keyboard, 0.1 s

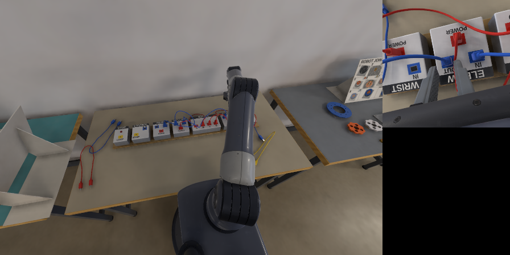R 267 668 623, 12 89 -44, -97 0 -25, 26. Base. Head -10 54. Camera 770, 0 81 59, 100 0 0

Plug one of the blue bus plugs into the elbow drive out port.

> d2 r8 i1 q3
